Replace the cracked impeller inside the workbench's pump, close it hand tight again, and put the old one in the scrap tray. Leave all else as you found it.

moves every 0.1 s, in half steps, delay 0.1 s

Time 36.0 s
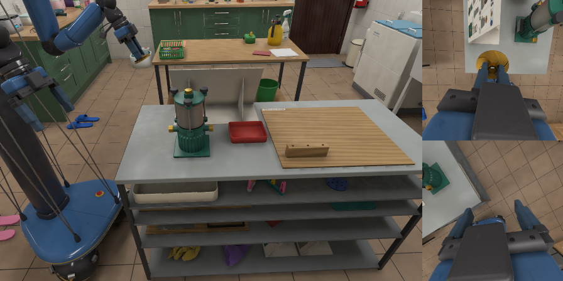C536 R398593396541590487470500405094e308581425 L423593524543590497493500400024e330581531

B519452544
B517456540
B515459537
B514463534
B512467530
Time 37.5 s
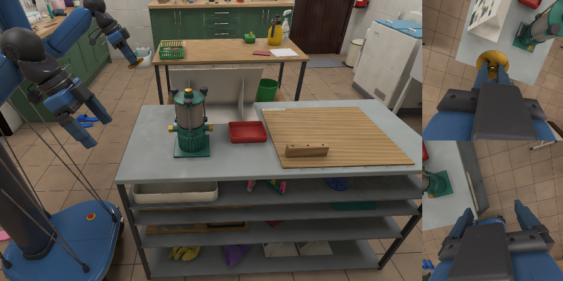C536 R431593382543590499497500400094e337581385 L420593512542590509521500402024e328581492

hold
hold
B499504496
B497512488
B495520481
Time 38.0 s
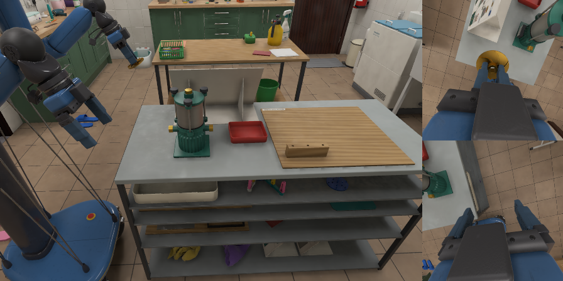C536 R431593381543590499497500400094e336581385 L420593512542590509520500402024e328581493

B494521480
B496514486
hold
hold
hold
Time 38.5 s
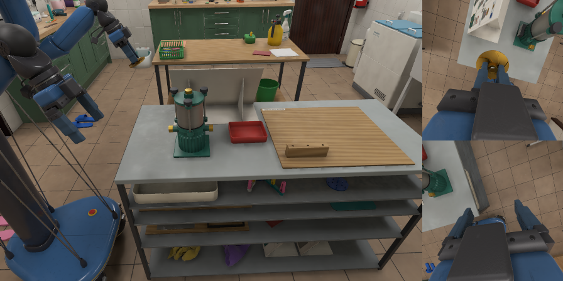C536 R424592385543590496492500400094e331581392 L420593516543590506515499401024e328581499

hold
hold
hold
hold
hold
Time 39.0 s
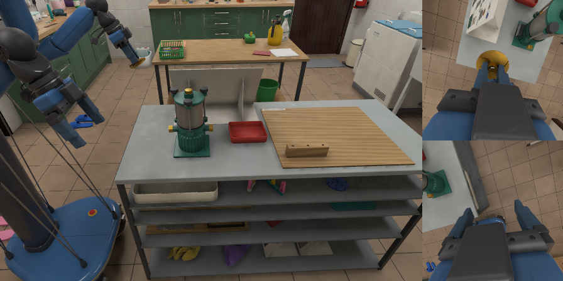C536 R425593382543590497492501400094e331581391 L422593513543590507515500401024e328581499

hold
hold
B502496499
B508485497
B514472494
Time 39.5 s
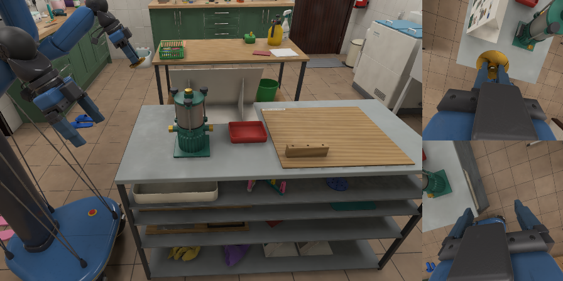C536 R425593382543590497492500400094e331581391 L422593513543590506515500401024e329581499

B518465492
B517467492
B512477494
B505490498
hold
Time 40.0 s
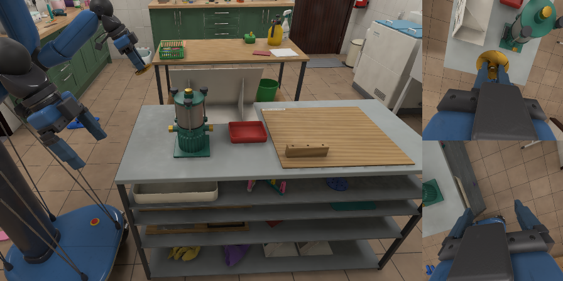C536 R433594362543590496489501401094e338581375 L433593493543590506513501401024e338581483

hold
hold
hold
hold
hold
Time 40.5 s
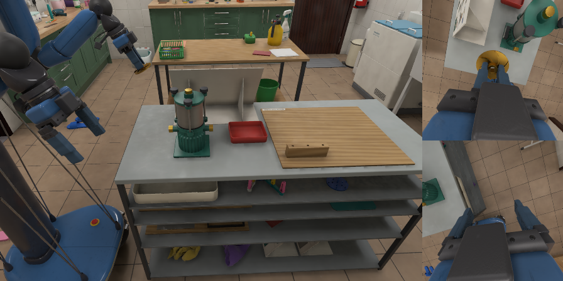C536 R431592366543590495489500401094e338581375 L430593497543590505513499401024e338581483

hold
hold
hold
L494520490501506503500 B500500500
L496542463502510508500
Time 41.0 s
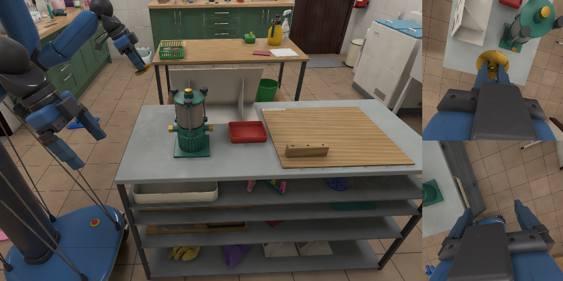C536 R432593364543590496489500401094e338581375 L432593495543590505513500401024e339581482

L497560441502514513500
L497570434502518513500
L494574434502520513500
L492576438501520514500
L491576439501520514500
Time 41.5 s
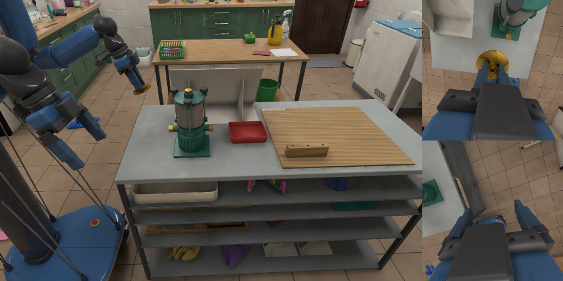C536 R432593363543590496489500401094e338581374 L431610480533594502498503400024e336581482

L491576439501520514500
L493576436501520514500
L494574434501520514500
L494572434501520514500
L493574436503520515500
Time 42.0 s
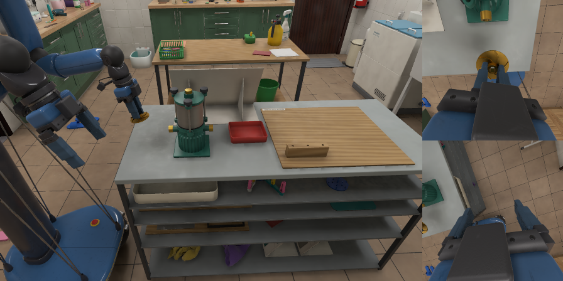C536 R432593364543590495489500401094e338581374 L429632463520598499479503402024e340581482

L492574438503520515500
L492574438502520513500
L493570440500518512500
L493564443500516512500
L495548456501514510500
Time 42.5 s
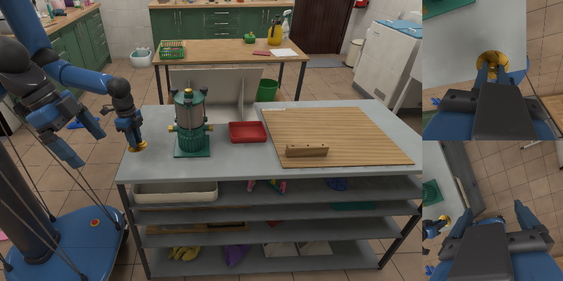C536 R432593364543590495489500401094e338581374 L427653445506600499461502408024e351580477

L496532470500510507500
L499514486
L499502497
hold
hold
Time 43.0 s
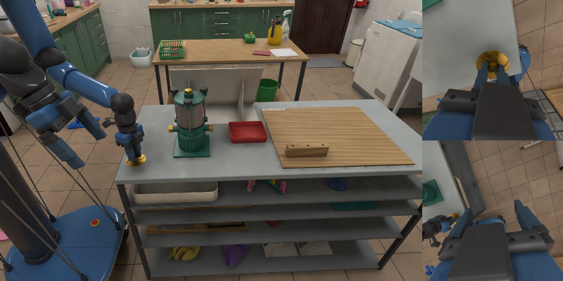C536 R432593364543590496489500401094e338581374 L426662438500600500454500411024e358578472

hold
hold
L501504494
L502510492
L503512495
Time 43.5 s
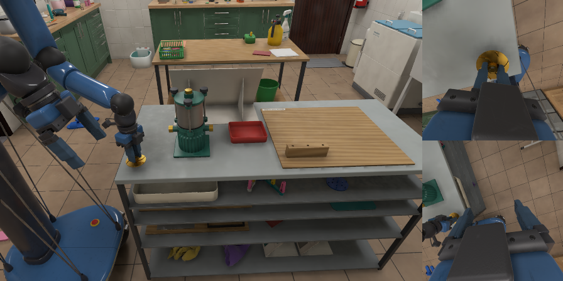C536 R432593364543590496489500401094e338581374 L426662437500600500454500411024e358578472

L501516498
L500522500
L500524500
L500522500
L500518500
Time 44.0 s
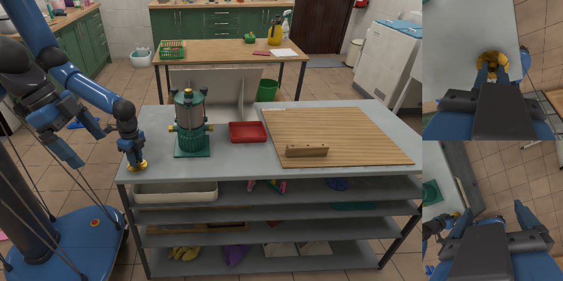C536 R432593364543590496489500401094e338581374 L427668437500600500454500411024e361577471

L500510500
hold
hold
hold
L497504501500500500514
L497504501500500500512
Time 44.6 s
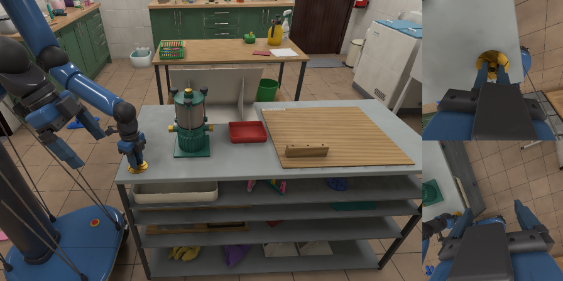C536 R432593364543590496489500401094e338581374 L427670437500600500454500411024e362577470

hold
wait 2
L500498500
hold
hold
L500500500
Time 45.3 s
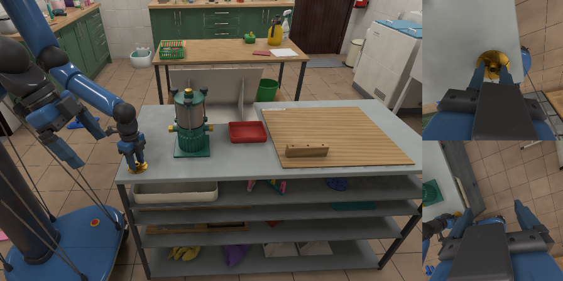C536 R432593364543590496489500401094e338581374 L427670437500600500454500411036e362577470

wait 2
L502470501500500500508
L507438504
L516420509499496497500
L527410513497494494500
L531406518497494494500
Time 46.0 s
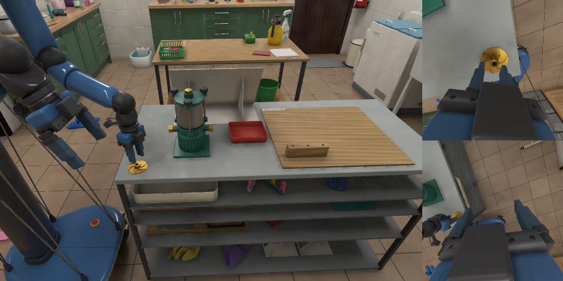C536 R432593364543590496489500401094e338581374 L429659438501600499455500411040e359578472

L535406520497494494500
L536406518498494492500
L536406518500494493500
L534406517500494493500
L536406518498494492500
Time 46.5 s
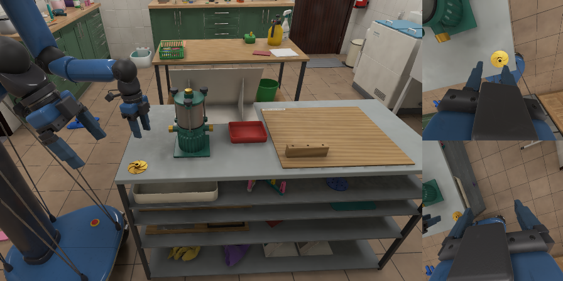C536 R432593364543590496489500401094e338581374 L438633443509600497460500408044e358578474

L538408522498494492500
L543412525498492492500
L550416526497492494500
L557422530497490494500
L566440538499488495500
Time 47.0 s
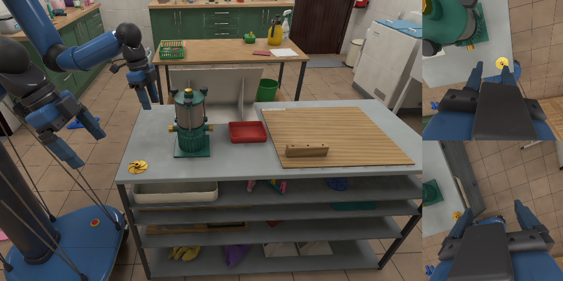C536 R432593364543590496489500401094e338581374 L449608449517598495467501406044e367576474

L575460546501486498500
L581480549500486500500
L584498551499486502500
L584508551502484508500
L584512551502484513500
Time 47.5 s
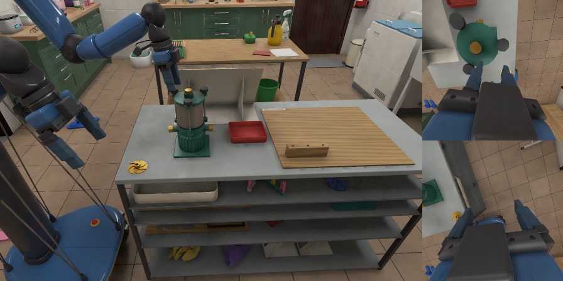C536 R432593364543590496489500401094e338581374 L470599461519598496479500402044e385568475

L575514546503484515500
L566514542502486517500
L555512536502488517500
L548510530502490513500
L530506520500492507500
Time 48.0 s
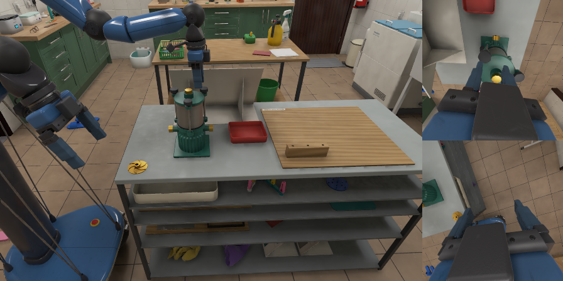C536 R432593364543590496489500401094e338581374 L490602474503600499493499400044e408548479

L511502509501496503500
L502500501
hold
hold
hold
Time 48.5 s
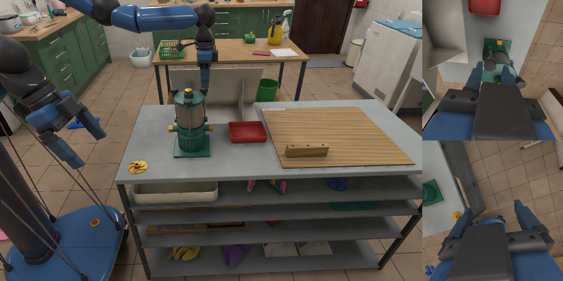C536 R432593364543590496489500401094e338581374 L494603477499600500496500400044e415539480

hold
L495506504
L491512508
L492520507
L496526502
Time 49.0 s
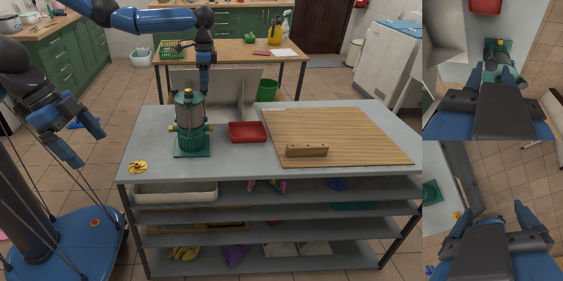C536 R432593364543590496489500401094e338581374 L493605478500600500496500400044e413541480

L497526501
L500524500
hold
L500504500
hold
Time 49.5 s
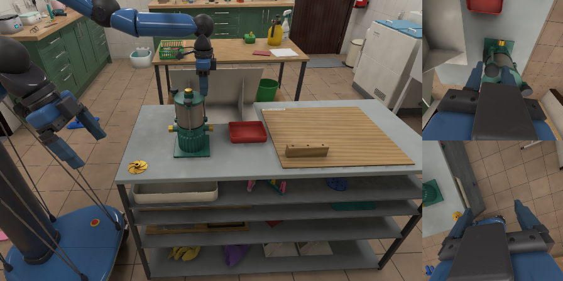C536 R432593364543590496489500401094e338581374 L493611478500600500496500400044e414540480

hold
L498498499500500500460
L498498499500500500460
L500500500500500500460
hold
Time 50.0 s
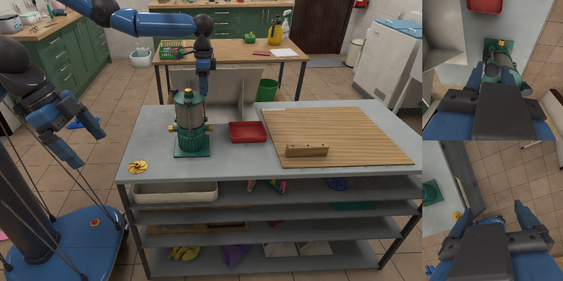C536 R432593364543590496489500401094e338581374 L492611478500600500496500400036e414541480

L499500497500500500469
hold
hold
hold
L501500498500454500500
L501500498500408500500
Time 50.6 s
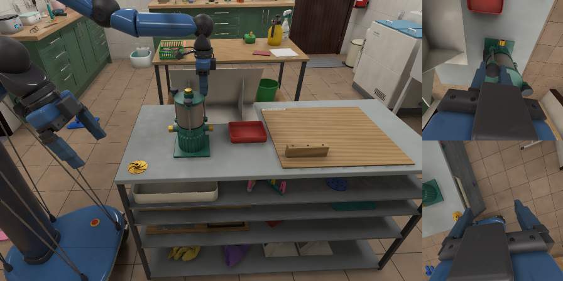C536 R432593364543590496489500401094e338581374 L492611478500600500501500400031e414541480

L501500498500392500500
L501500498500390500500
L501500498500390500500
L502500497500390500500
L502500497500390500500
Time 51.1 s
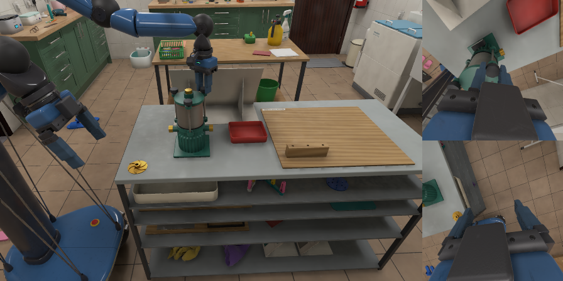C536 R432593364543590496489500401094e338581374 L492611478500600500586500449031e413541480

L502500497500390500500
L502500497500388500500
L502500497500388500500
L502500497500390500500
L502500497500392500500
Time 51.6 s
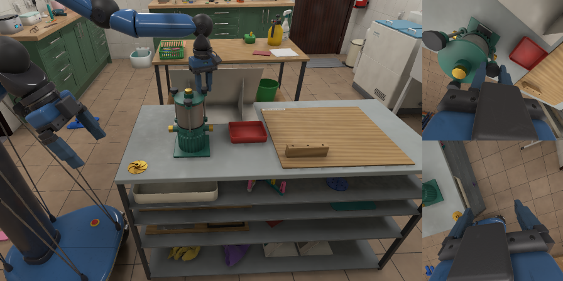C536 R432593364543590496489500401094e338581374 L492611478501600500587500549031e413541480

L502500497500396500500
L502500497500406500500
L502500497500442500500
hold
hold
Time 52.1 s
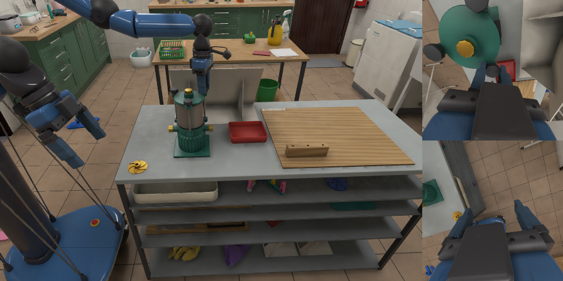C536 R432593364543590496489500401094e338581374 L492611478501600500530500595031e413542480

hold
L502500497500500500514
L502500497500500500513
hold
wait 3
L499498502500524500500
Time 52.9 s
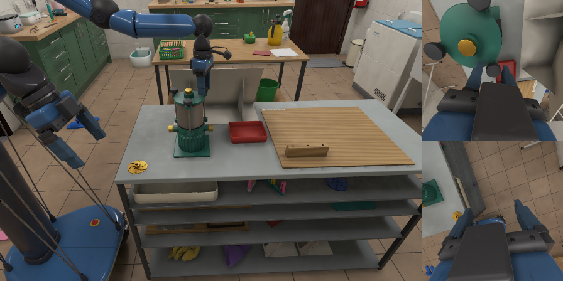C536 R432593364543590496489500401094e338581374 L493611477501600500530500595044e413542480

L499498502500568500500
L499498502500600500500
L500500500500608500500
L500500500500608500500
L500500500500610500500
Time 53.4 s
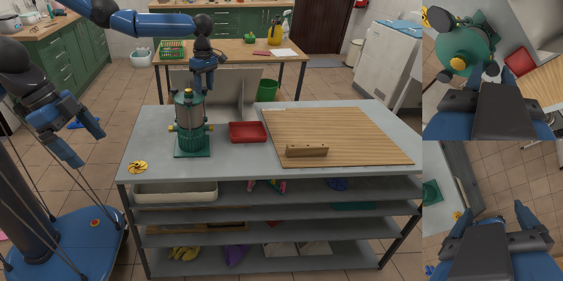C536 R432593364543590496489500401094e338581374 L493611478501600500582500557044e413541480

L500498500500610500500
L498498499500608500500
L498500499500608500500
L497500501500610500500
L499498502500610500500
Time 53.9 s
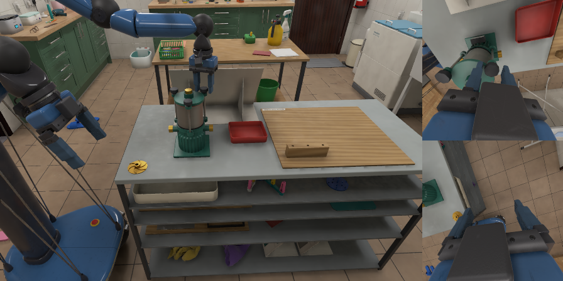C536 R432593364543590496489500401094e338581374 L493611477500600500595500468044e413541480

L500500500500610500500
L500500500500608500500
L500500500500608500500
L500500500500610500500
L500498500500610500500
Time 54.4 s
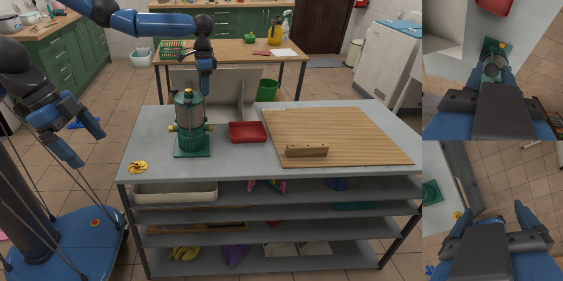C536 R432593364543590496489500401094e338581374 L493611478500600500509500400044e413541480

L498498499500608500500
L498500499500608500500
L499500502500610500500
L500498500500610500500
L500500500500608500500
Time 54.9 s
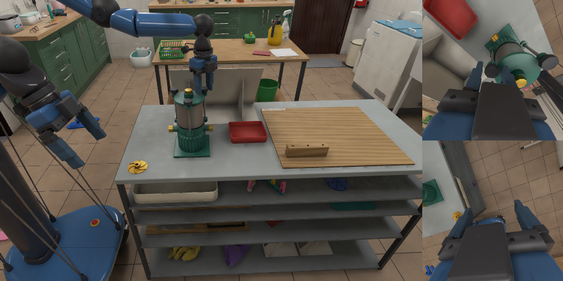C536 R432593364543590496489500401094e338581374 L493611478500600500418500443044e414541480

L500500500500608500500
L499500502500608500500
L500498500500610500500
L500500500500610500500
L500500500498608499500
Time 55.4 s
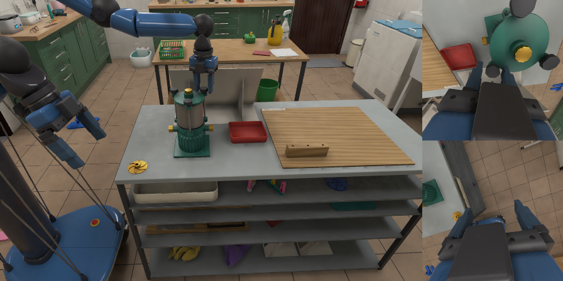C536 R432593364543590496489500401094e338581374 L493611478500600501409499542044e414540480

L500500500498602499500
L500498500500590500500
L500498500500562500500
L498500499500528500500
hold
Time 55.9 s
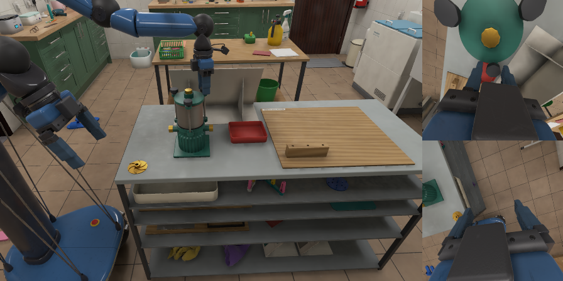C536 R432593364543590496489500401094e338581374 L493611478500600500473500596044e414540480

hold
L500498500500500500460
L500498500500500500460
L500500500500500500460
L500500500500500500465
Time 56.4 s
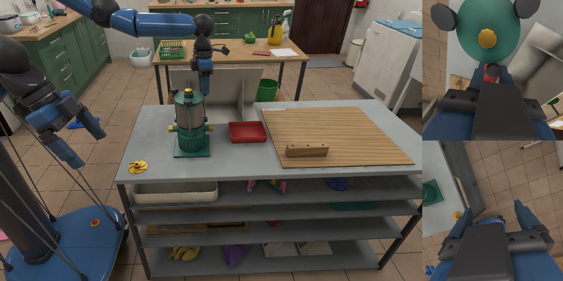C536 R432593364543590496489500401094e338581374 L493611478500600501476499597032e413541480

hold
hold
L501500498500474500500
L501500498500430500500
L501500498500400500500
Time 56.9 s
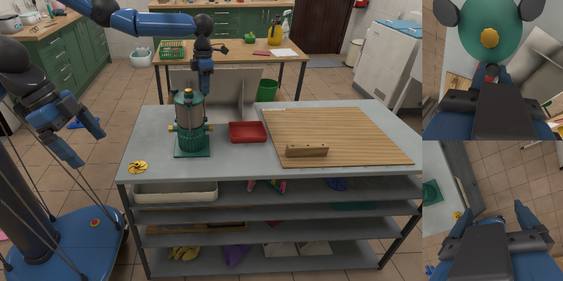C536 R432593364543590496489500401094e338581374 L493611478500600500462499592031e414541480

L501500498501390498500
L501500498501390498500
L501500498500390500500
L502500497500390500500
L502500497500390500500
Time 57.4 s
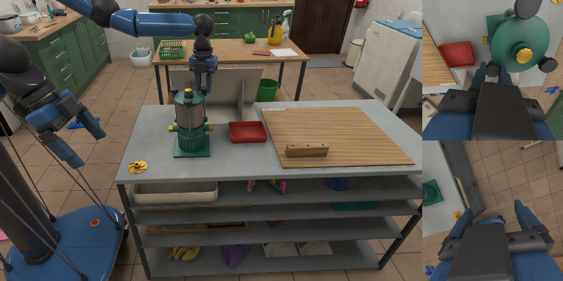C536 R432593364543590496489500401094e338581374 L492611478500600500401500515031e413541480

L502500497500388500500
L502500497500388500500
L502500497500390500500
L502500497500390500500
L502500497500390500500
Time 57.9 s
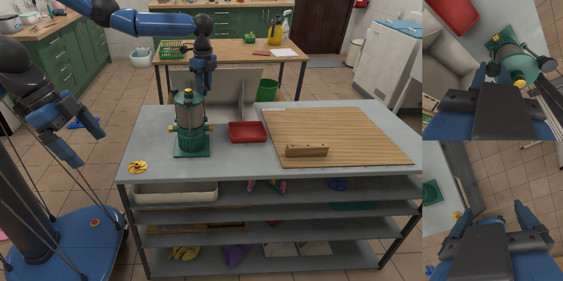C536 R432593364543590496489500401094e338581374 L492611478500600500437500422031e413541480

L502500497500390500500
L502500497500390500500
L502500497500390500500
L502500497499390502500
L502500497499388502500
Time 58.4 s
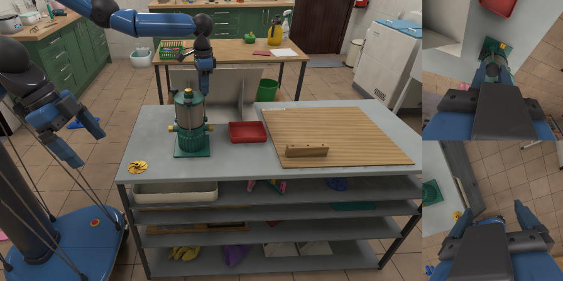C536 R432593364543590496489500401094e338581374 L492610478500600500536500407031e413541480

L502500497500388500500
L501500498500390500500
L501500498500390500500
L501500498500390500500
L501500498500390500500
